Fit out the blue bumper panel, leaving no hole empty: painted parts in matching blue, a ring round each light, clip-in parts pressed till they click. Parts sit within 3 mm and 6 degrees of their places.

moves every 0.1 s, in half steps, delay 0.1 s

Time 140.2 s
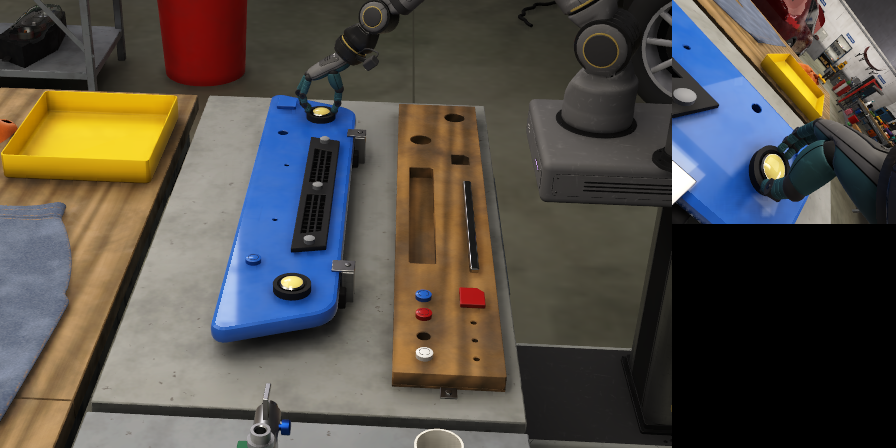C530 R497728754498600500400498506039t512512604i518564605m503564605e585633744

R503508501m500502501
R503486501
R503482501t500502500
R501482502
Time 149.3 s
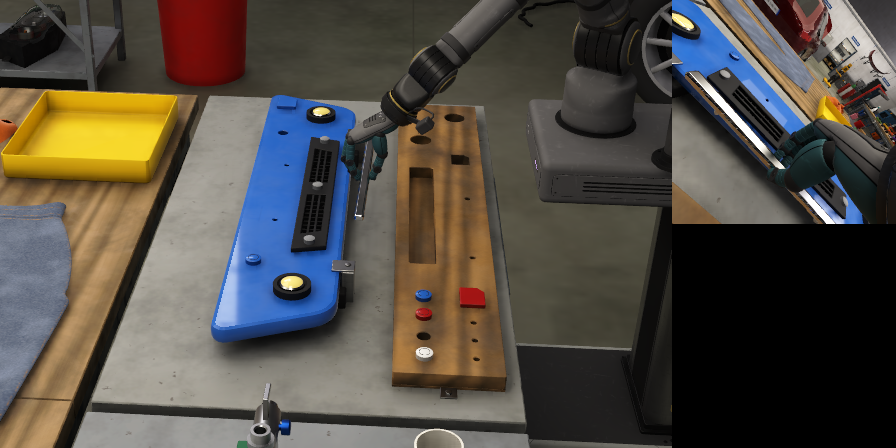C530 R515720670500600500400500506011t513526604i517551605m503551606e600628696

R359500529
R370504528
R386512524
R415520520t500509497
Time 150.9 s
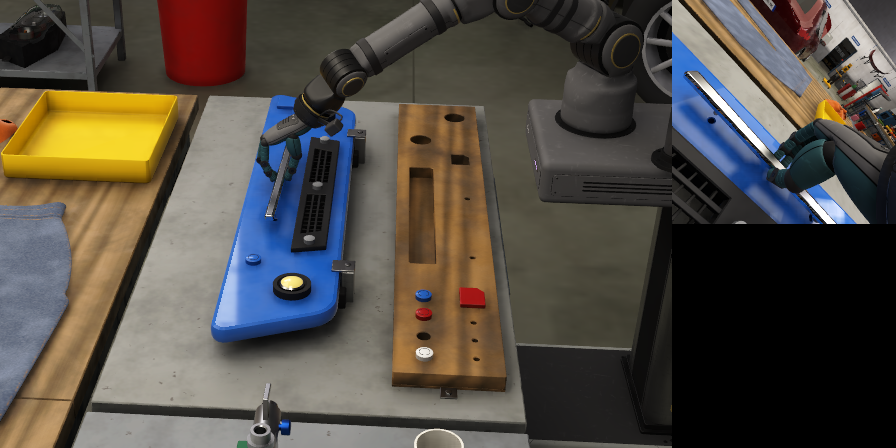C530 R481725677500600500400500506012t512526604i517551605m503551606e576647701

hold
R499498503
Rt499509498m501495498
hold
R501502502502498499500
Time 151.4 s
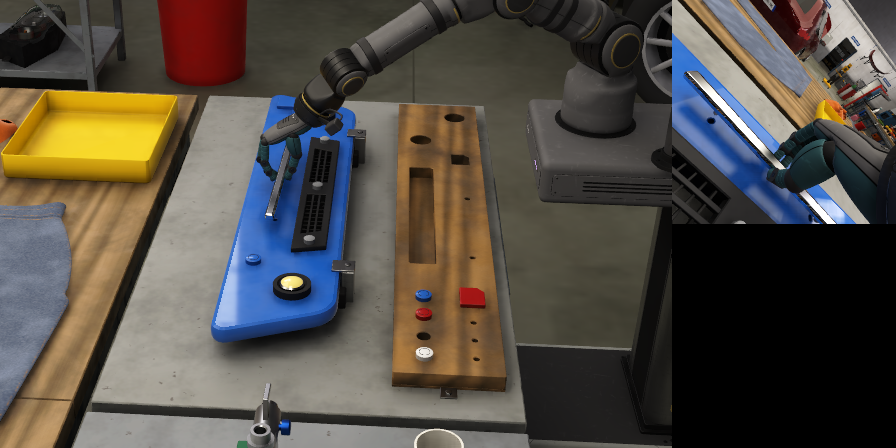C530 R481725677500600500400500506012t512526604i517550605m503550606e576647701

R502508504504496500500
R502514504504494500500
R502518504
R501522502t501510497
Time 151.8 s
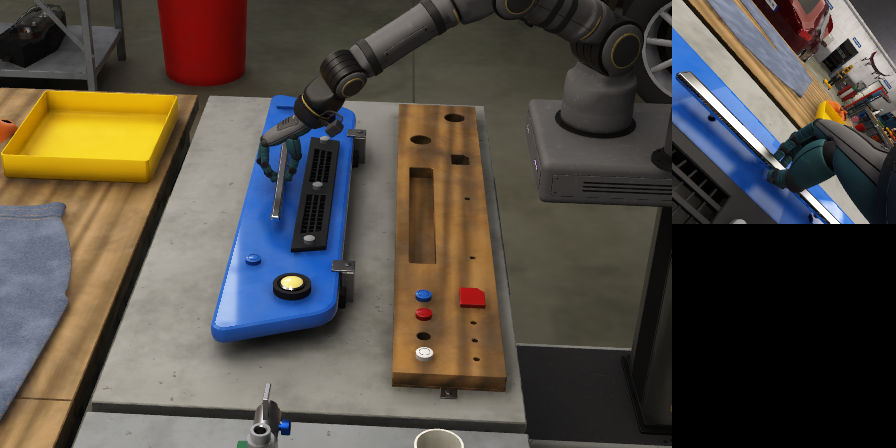C530 R481726677500600501400500504012t511526605i517550605m504550605e576648701

R501524502
R501520502
R501518502
hold
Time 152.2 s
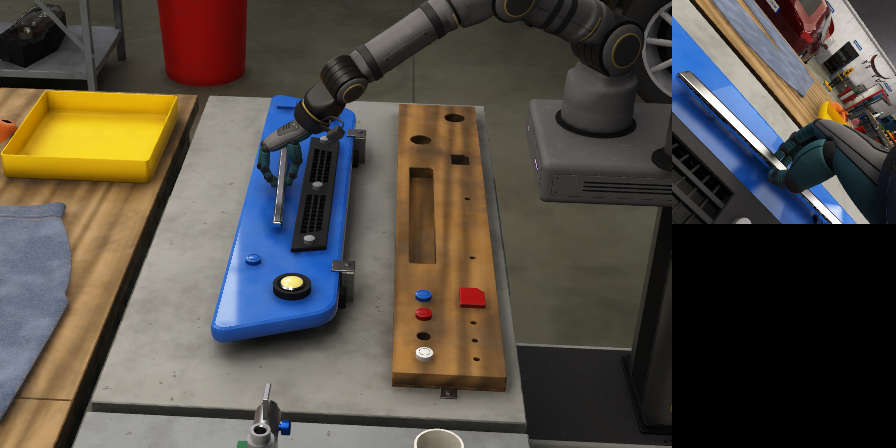C530 R481728677499600502400499503011t511526604i517550605m504550605e575649701

hold
hold
R501512502
R501504502
R501494502501502497500
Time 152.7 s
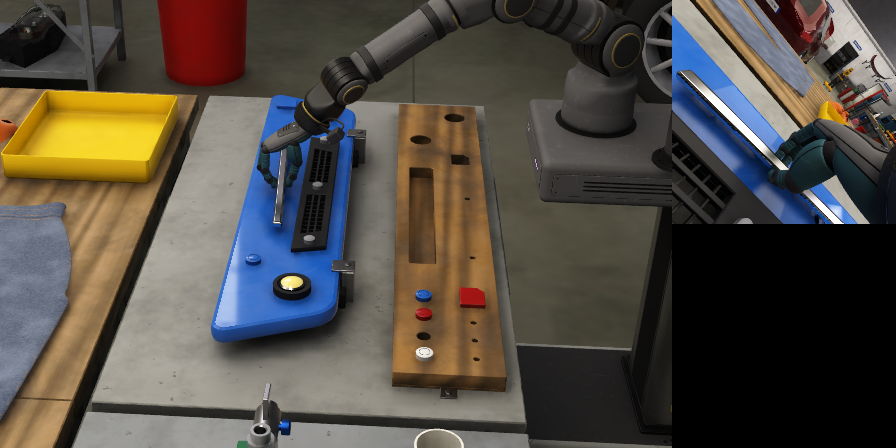C530 R481728677499600502400499503011t511526604i517549605m504550605e575649701

R498492501501508497500
R498492501500512500500
Rt502510497m500496498
hold
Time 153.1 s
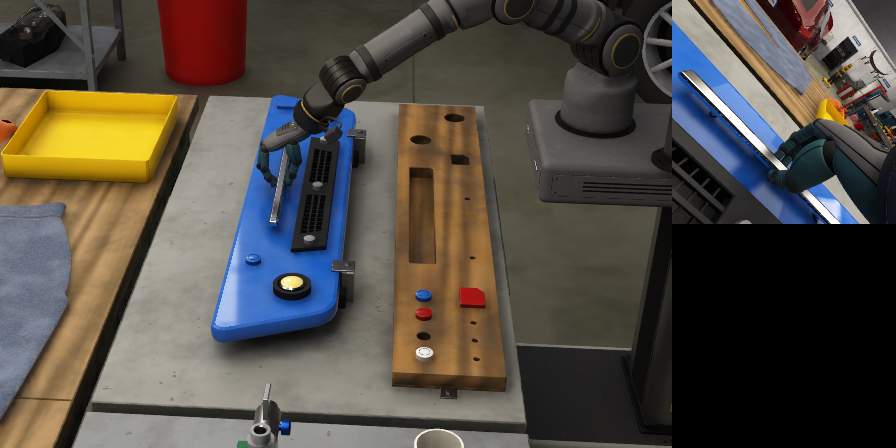C530 R481728677500600502400500507012t511526604i517550605m504550605e575649700

R500496500500504500500
hold
hold
hold
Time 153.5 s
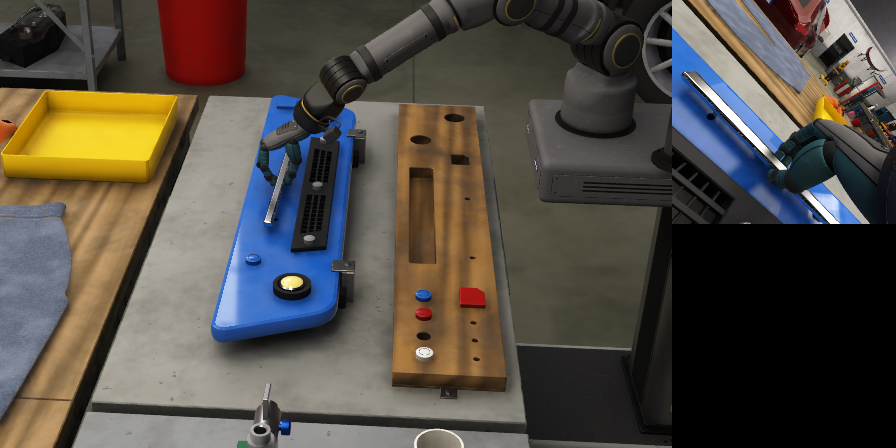C530 R481727677500600502400500509012t512526604i517550605m504550605e576649699

R501500502500494500500
R501500502500492500500
R501500502500492500500
hold
hold
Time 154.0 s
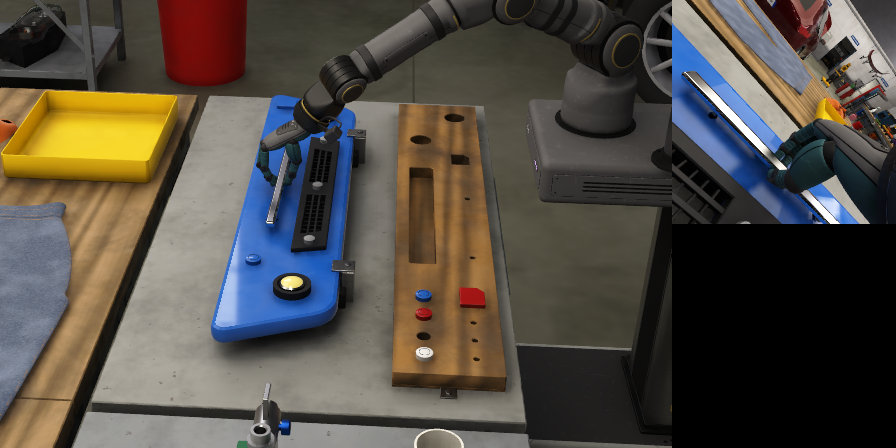C530 R481727677500600502400500506012t512526604i517550605m504550605e576649700

hold
R499500503
R499502503500498500500
R499506503
R501508502
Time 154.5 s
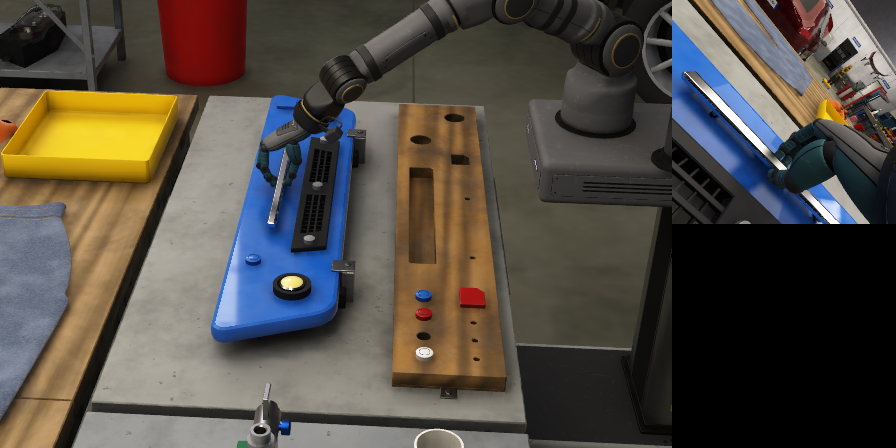C530 R481728677500600502400500505012t512526604i517550605m504550605e576649700

R501512502
R501516502
hold
hold
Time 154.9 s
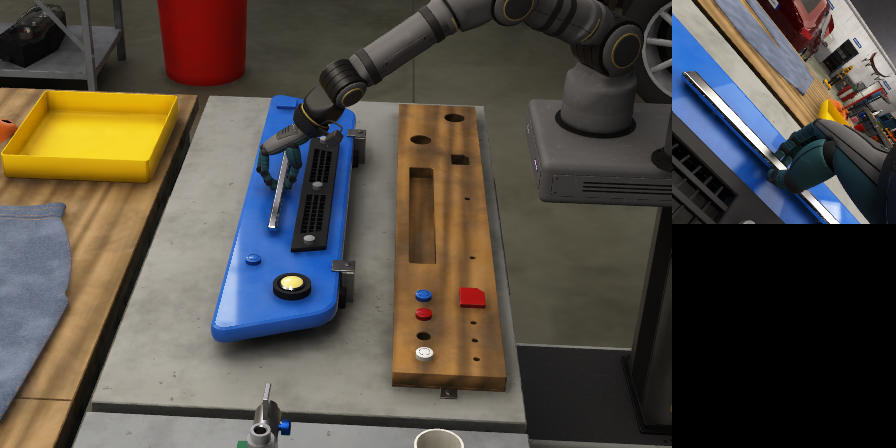C530 R481730677500600503400500504012t512526604i517550605m504550605e575650700

hold
hold
Rt501505499i500498499m500498499
R500498500t500499500i500499500m500499500
R500496500i500501500m500501500
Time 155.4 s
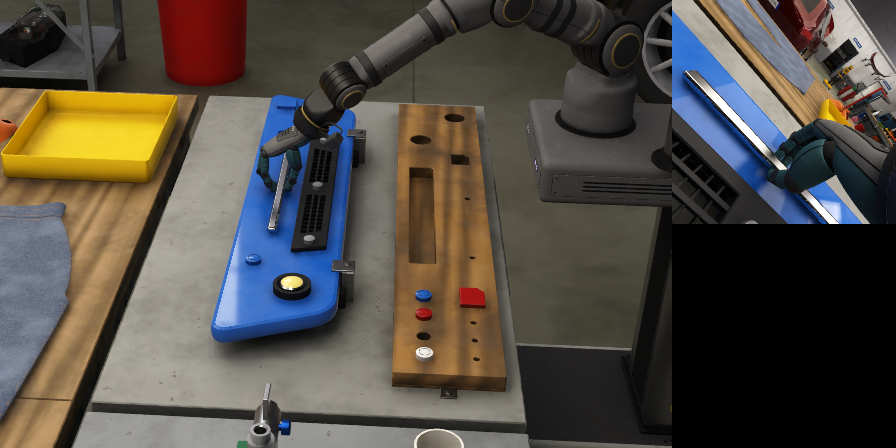C530 R481730677500600503400500504012t512525604i517550605m504550605e575650700

R500492500t500498500i500501500m500502500
R499480503t500498500i500502500m500503500
R495470503t500498500i500503500m500503500
R485472506t500496500i500506500m500506500
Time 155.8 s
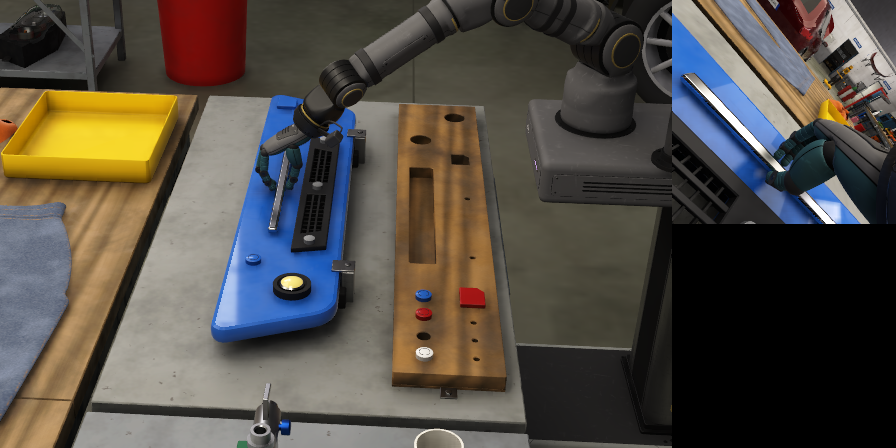C530 R481729677500600503400500504017t512523604i517552605m503553605e575650700

R474480507t501498500
R472494508i500504500
R476504506
R485514506
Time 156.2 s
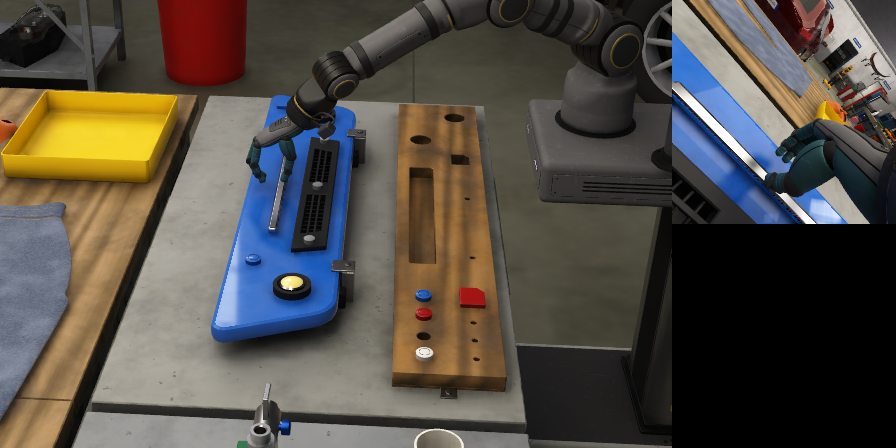C530 R478726677500600503400500504024t512520604i517557605m503558605e574651701

R491522505
R496530502
R499540503
R501542502
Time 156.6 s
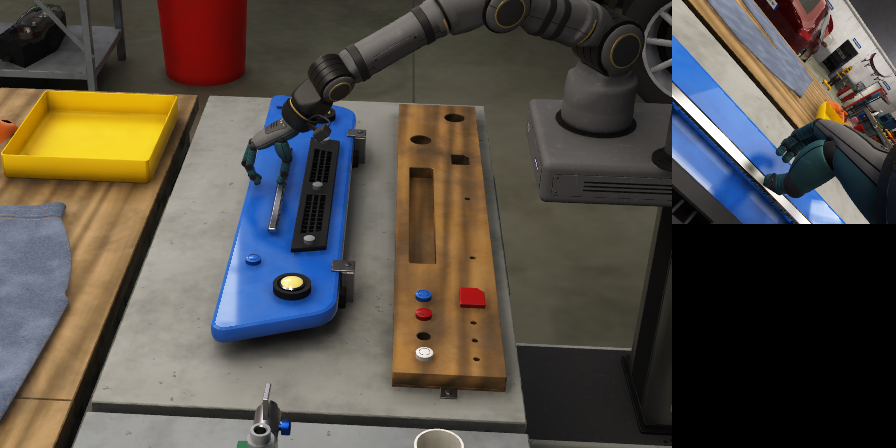C530 R476727678500600502400500504026t512519604i517558605m503558605e572654702

R501534502
R499502503
R499472503
R499464503
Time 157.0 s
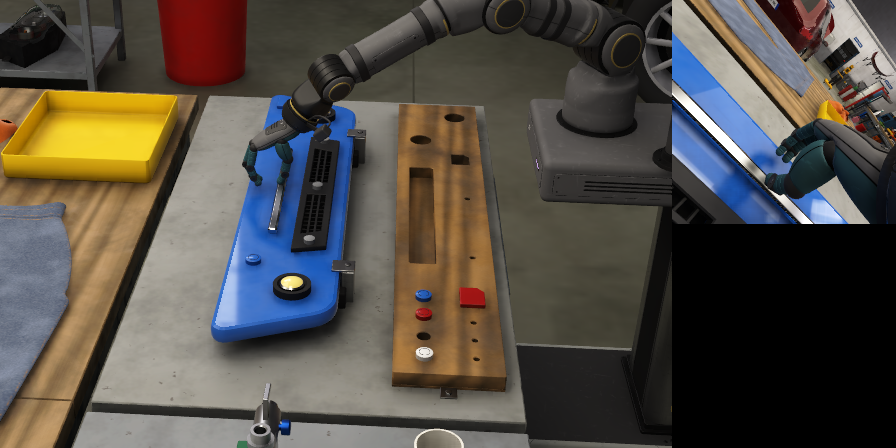C530 R476728678501600502400501504025t512520604i517558605m503558605e572655702

R498464501t501500501
hold
Rt500499500
Rt499500500
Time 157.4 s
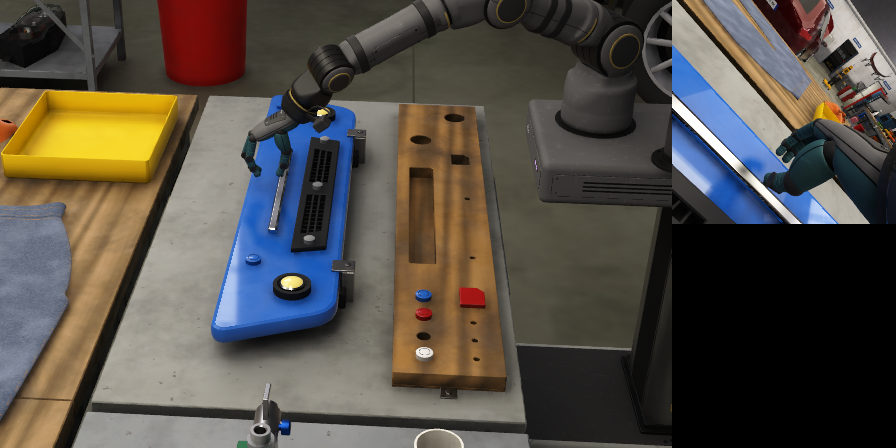C530 R476723678500600502400500504025t513520605i517558605m503558605e573652702

R501498502
Rt500499500i500502501
Rt500493501i499509502m500493495
Rt500482501i498520501m501482481
Rt500475499i496525498m501481468
Rt500477497i498521497m500488469
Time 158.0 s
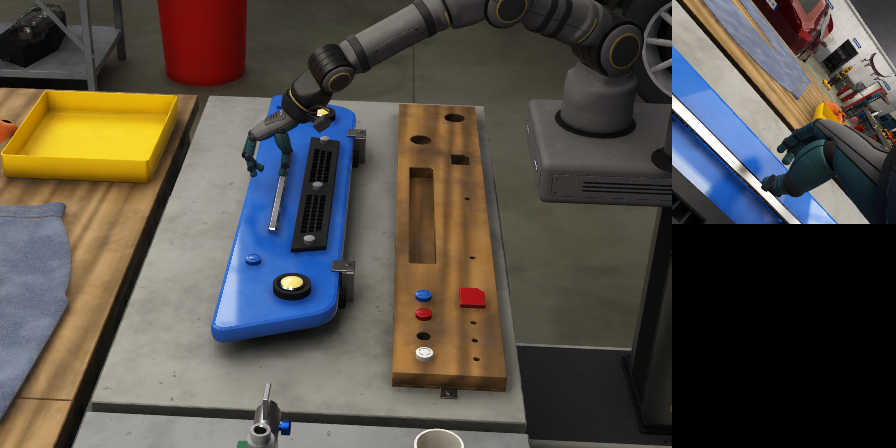C530 R476723678500600503400500504033t512513606i517568607m505549598e573652702

Rm501495478
Ri498504498m501499490
Rm500499495
Rm500500497
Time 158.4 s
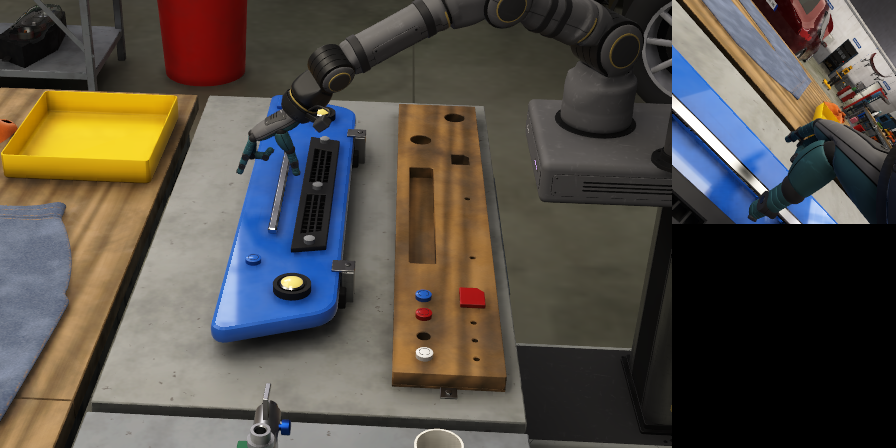C530 R476723678500600503400500504059t512491603i514589604m505537565e573652702

hold
Ri500501500
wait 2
R513500486t501507501i500493501
R528500472t501511498i500485494
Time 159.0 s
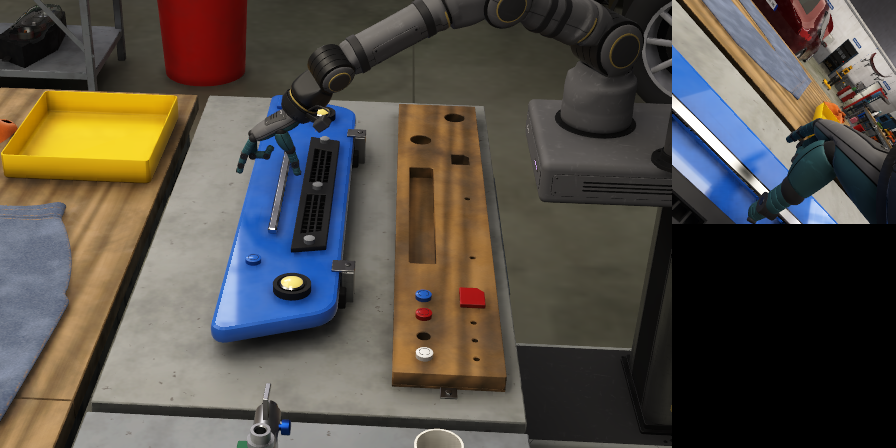C530 R476723678500600503400500504060t512490603i513589603m505537562e573652702

R549502447500498500500t500515492i500483488
R564502430500496500500t500514487i500487488
R581502409497488499500t500511489i501490493
R591502399497482499500t500510494i500497498
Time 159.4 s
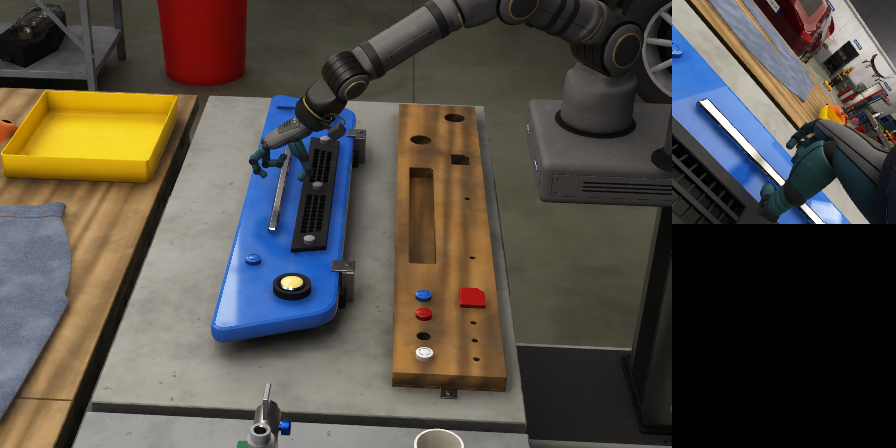C530 R483724669500600502400500503032t513508594i513568592m505537562e577649698

R599504393497476499500t500504498i500497499
R602504389500472500500t500503500i500499500
R602504389500472500500t500506499i501492498m500500499
R601504387499472498500t500501500i500498500m500500501
